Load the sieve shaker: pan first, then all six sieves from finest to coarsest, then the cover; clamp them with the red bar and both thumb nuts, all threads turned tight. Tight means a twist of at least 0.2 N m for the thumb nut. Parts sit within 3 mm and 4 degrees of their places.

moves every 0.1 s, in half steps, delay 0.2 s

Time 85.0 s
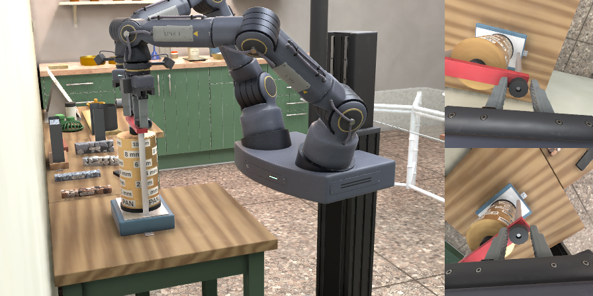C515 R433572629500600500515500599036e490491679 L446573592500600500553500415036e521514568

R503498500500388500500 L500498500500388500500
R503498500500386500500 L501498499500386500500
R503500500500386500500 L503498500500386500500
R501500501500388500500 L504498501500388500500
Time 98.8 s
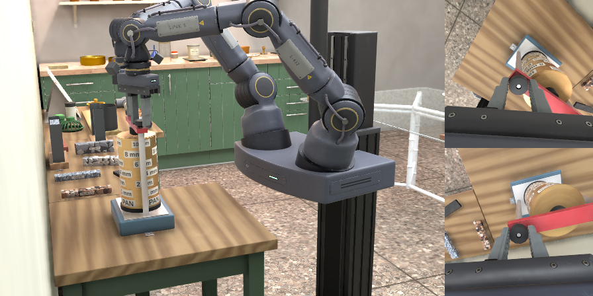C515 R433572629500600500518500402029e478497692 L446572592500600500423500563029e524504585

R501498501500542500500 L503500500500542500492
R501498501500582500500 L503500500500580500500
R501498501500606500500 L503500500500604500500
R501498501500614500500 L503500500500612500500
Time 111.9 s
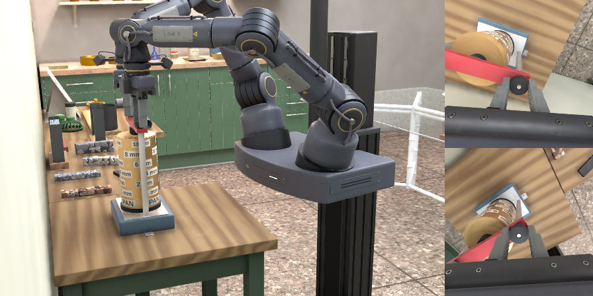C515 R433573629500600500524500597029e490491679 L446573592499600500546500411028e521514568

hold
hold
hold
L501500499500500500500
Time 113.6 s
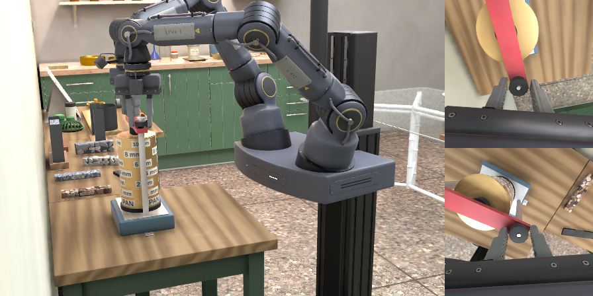C515 R433573629500600500418500557036e486493684 L446573592500600500599500510036e522510573

R503498500500388500500 L503498500500388500500
R501498501500384500500 L503500500500386500500
R503500500500386500500 L503500500500386500500
R503500500500388500500 L501498501500388500500
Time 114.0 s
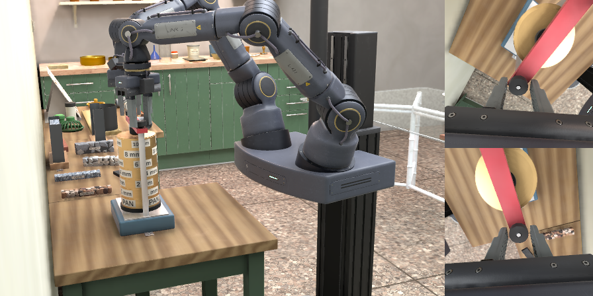C515 R433573629500600500403500477036e483494687 L446573592500600500559500581036e523507577

R503498500500384500500 L503496500500384500500e499494516
R503498500499388501500 L503498500500388500500
R503498500499390501500 L503500500500388500500
R503498500500402500500 L501500501500402500500
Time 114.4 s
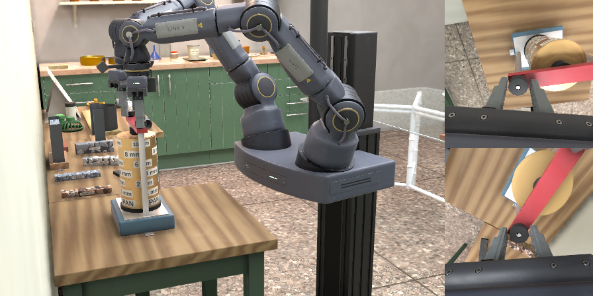C515 R433573629500600500451500413036e480496689 L446573592500600500481500598036e523505581

R503498500500438500500 L503498500500438500500
R503500500500476500500
R503498500
R503498500500500500481 L503498500499500501481
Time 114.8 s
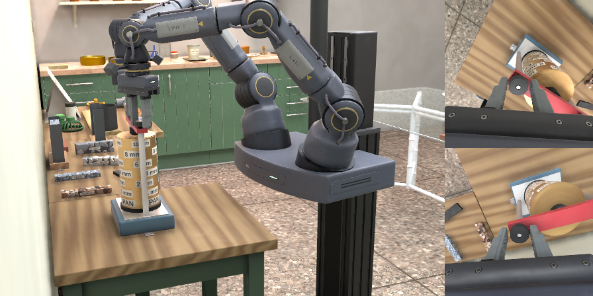C515 R433573629500600500516500401036e478497691 L446573592500600500424500565036e523504585

hold
L503498500500500500500
hold
hold
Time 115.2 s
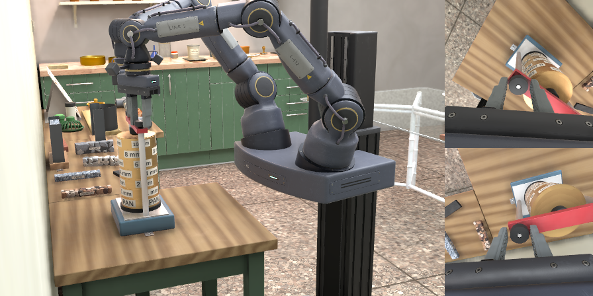C515 R433573629500600500518500402036e478497691 L446573592500600500423500563036e524504585

R501498501
R501498501501508501500 L503500500500508500500
R501498501500542500500 L503500500500542500500
R501498501500580500500 L503500500500580500500
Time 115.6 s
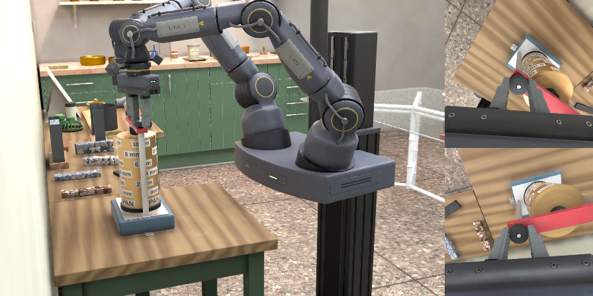C515 R433573629500600500518500402028e478497691 L446573592500600500423500563028e524504585

R501498501500604500500 L503500500500604500500
R501498501500614500500 L503500500500612500500
R501498501500614500500 L501500501500614500500
R501498501500614500500 L501500501500614500500
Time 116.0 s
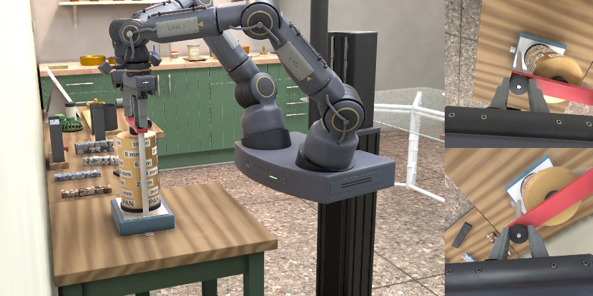C515 R433573629500600500469500405028e480496690 L446573592500600500462500592028e524505582

R501498501500612500500 L501500501500612500500
R501498501500612500500 L501500501501612499500
R501498501500614500500 L501500501501614499500
R501498501500616500500 L503500503500616500500
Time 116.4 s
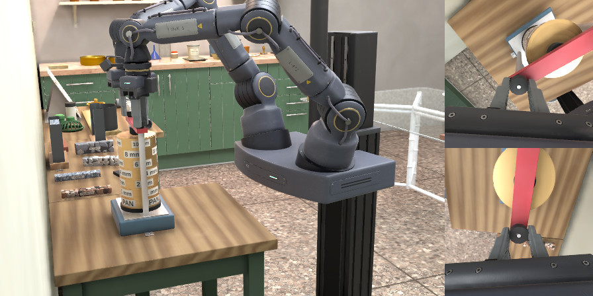C515 R433573629500600500409500459028e482494687 L446573592500600499542501591028e523507578

R501498501500614500500 L503500503501614499500e492518476
R501498501500616500500 L503500503501616499500
R501498501500614500500 L503500503501614499500
R501498501500614500500 L503500503501616499500
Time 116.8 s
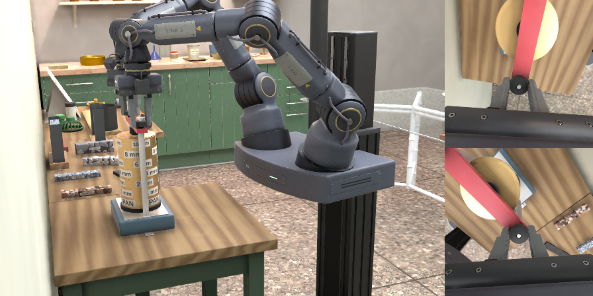C515 R433573629500600500408500539028e485493684 L446573592500600500595500530028e522509574

R501498501500612500500 L504500504500612500500
R501498501500614500500 L504500504499612499500
R501498501500612500500 L504500504499612499500
R501498501500600500500 L506500503500602497500
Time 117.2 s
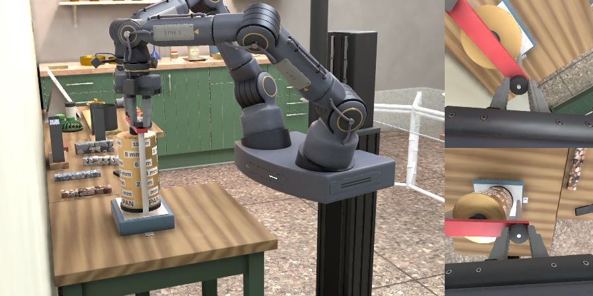C515 R433573629500600500466500594028e488491681 L446573592499600500587500451028e522512570

R504498501500564500500 L506500503501566499500e491518489
R504498501 L504500501500530500500
L504500501500510500500
R503498500500504500500
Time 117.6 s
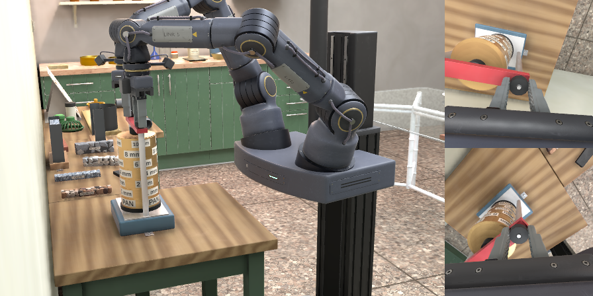C515 R433573629500600500531500595028e490491679 L446573592500600500540500408029e521515567

hold
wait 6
R504498501500502500522 L501500501500502500522
hold
hold
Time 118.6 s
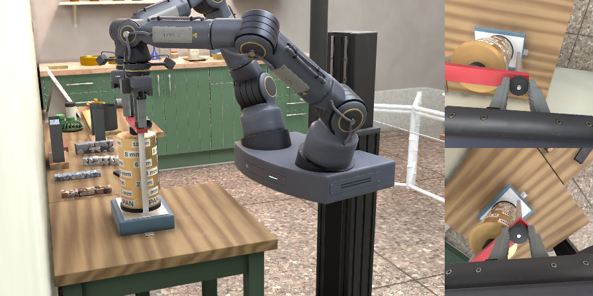C515 R433573629500600500533500594028e490491679 L446573592500600500537500407028e521515567

hold
hold
L503498500
R503488500 L503488500
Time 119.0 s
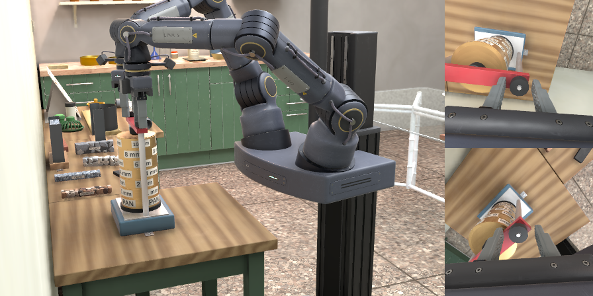C515 R434573629500600500534500594050e490491679 L446573592500600500536500407048e520515567

R503472500 L503470500
R506450506500496500500 L510450498500498500500
R510430515500492500500 L518430493500492500500
R519432535500484500500 L536432482500484500500
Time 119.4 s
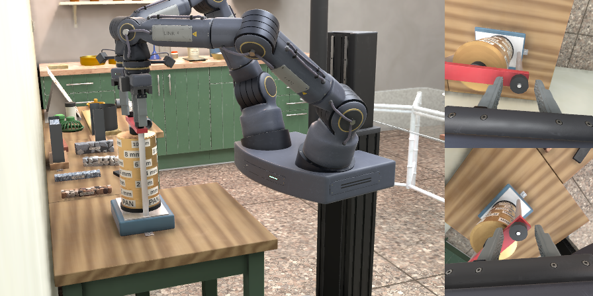C515 R433570629500600500534500594050e491491679 L446570592500600500536500407050e521515568

R529460556500474500500 L559458473500474500500
R535482570500466500500 L573482465500466500500
R537490574500464500500 L577490463500464500500
R537490574500464500500 L577490463500464500500
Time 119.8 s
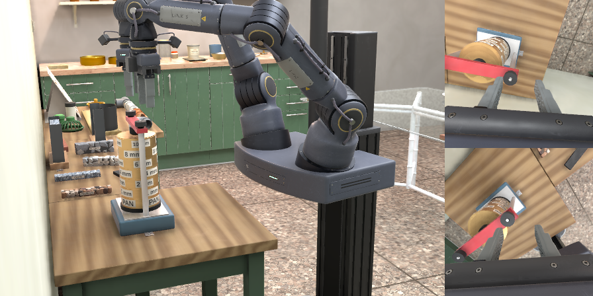C515 R437558636500600500523500597050e495488687 L453559589500600500546500411050e528508567

R537490574501464501500 L574490463500464500500
R537492571501466501500 L573492465500464500500
R534492569501468499500 L569492469501468499500
R529492556501472499500 L556492474501474499500
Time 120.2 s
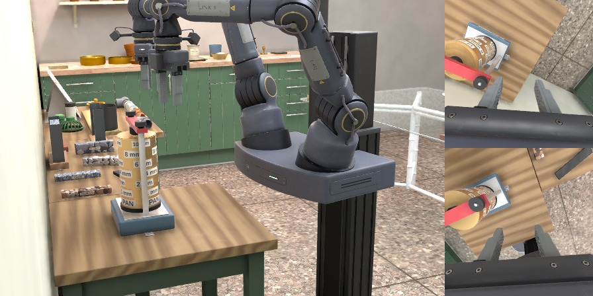C515 R444557651500600500496500600050e504486702 L468557581499600500568500426050e545500561

R521494539500480500500 L541494481499480499500
R513498524500490500500 L525496488499488499500
hold
hold
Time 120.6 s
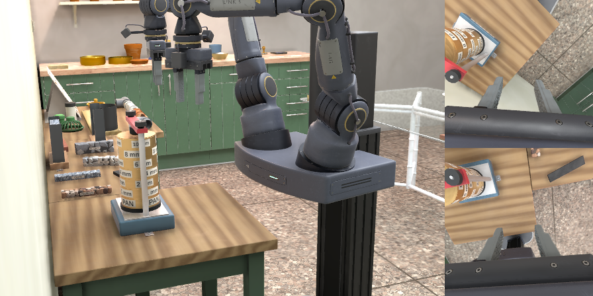C515 R450555663500600500476500597050e510487712 L480555575500600500581500442050e557496561

L501500501
hold
hold
R503498500500498500500
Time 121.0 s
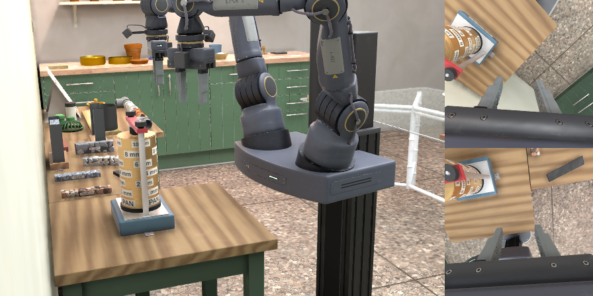C515 R450555664500600500475500597050e511487713 L481555575500600500582500443050e558495561

hold
R501498501500500500500
hold
hold
hold
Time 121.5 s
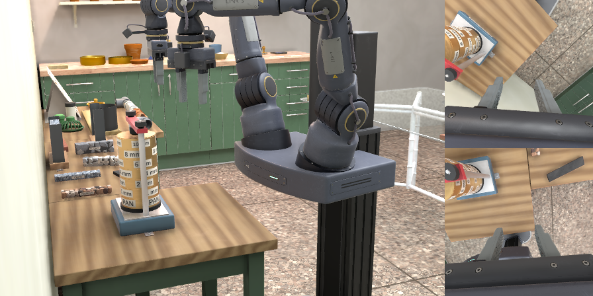C515 R450555664500600500474500597050e511487713 L481555575500600500582500443050e558495561

hold
hold
hold
hold
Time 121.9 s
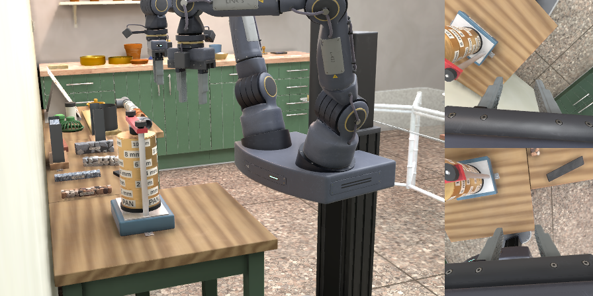C515 R450555664500600500475500597050e511487713 L481555575500600500582500443050e558495561

hold
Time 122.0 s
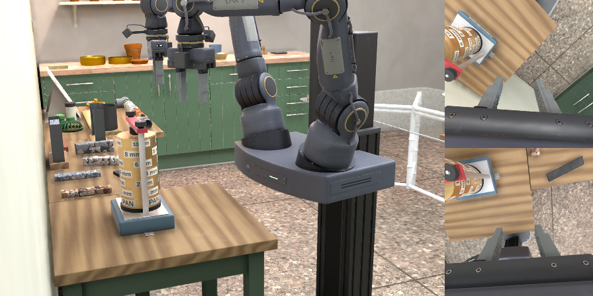C515 R450555664500600500475500597050e511487713 L481555575500600500582500443050e558495561

hold
hold
R503498500
done
